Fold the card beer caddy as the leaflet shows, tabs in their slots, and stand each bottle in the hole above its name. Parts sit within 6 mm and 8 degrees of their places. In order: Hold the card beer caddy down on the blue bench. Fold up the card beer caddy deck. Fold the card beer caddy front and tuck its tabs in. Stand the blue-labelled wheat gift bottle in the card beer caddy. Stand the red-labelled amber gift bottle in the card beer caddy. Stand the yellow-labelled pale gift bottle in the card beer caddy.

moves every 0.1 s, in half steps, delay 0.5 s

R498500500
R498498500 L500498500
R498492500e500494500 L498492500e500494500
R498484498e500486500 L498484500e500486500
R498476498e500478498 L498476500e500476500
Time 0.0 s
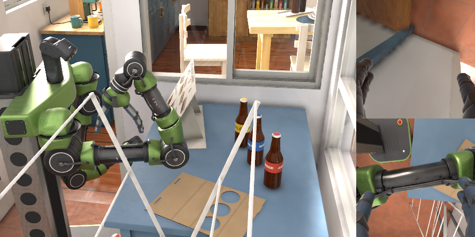C528 R445666553500600500600500503126t500425646i512574647m488574647e489692556 L441821709533588535406534503126t500575645i512426647m488426647e369775639

R498468498e500470498 L500468498e500468500
R498460498e500462500 L500460498e500458500
R498452500e500452500 L500450498e500450500
R498442500e500444500 L498442500e500444500
R498436500e500436500 L498434500e502442500
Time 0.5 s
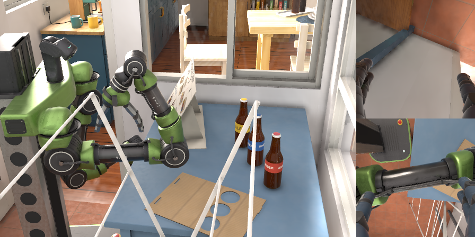C528 R445664552500600500600500503126t500425646i512574647m488574647e489690556 L441818709532588535406534503126t500575645i512426647m488426647e370773639

R498428498e500430500 L498428500e502442502
R498432498e500434500 L500432500e502442502
R498436498e500436500 L500436500e502442502
R498440500e500442500 L500440500e500442500
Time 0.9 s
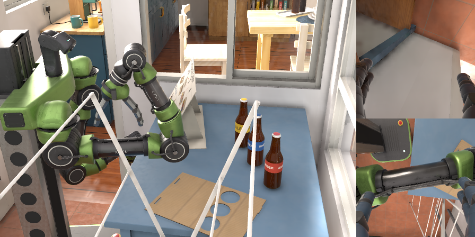C528 R445657553500600500600500503126t500425646i512574647m488574647e489683556 L441812709532588535406534503126t500575645i512426647m488426647e369766639

R498442500e500444500 L498442500e500442500
R498442500e500444500 L498442500e500442500
R498442498e500442500 L498440500e500442500
R498440498e500442500 L500440500e500442500
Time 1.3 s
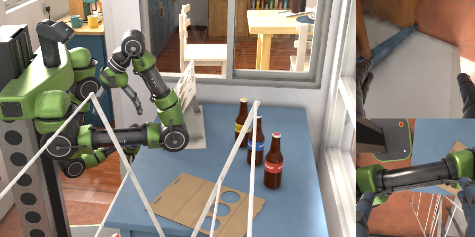C528 R445646552500600500600500503126t500425646i512574647m488574647e490672556 L441801709532588535406534503126t500575645i512426647m488426647e370757639

R498442498e500444500 L500440500e500442500
R498440500e500442500 L500440500e500442500
R498442500e500444500 L498442498e500442500
R498442500e500444500 L498444498e500442500
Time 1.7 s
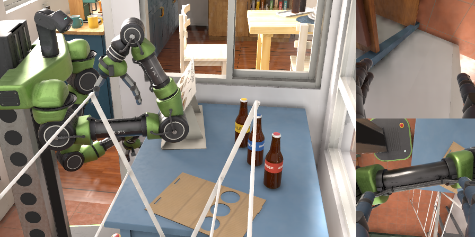C528 R445637553500600500600500503126t500425646i512574647m488574647e490663556 L441792709532588535406534503126t500575645i512426647m488426647e370748639

R498440498e500442500 L498442498e500442500
R498442498e500444500 L500442500e500442500
R498440498e500440500 L500438500e500442502
R496442501e500442500 L500440500e500442502
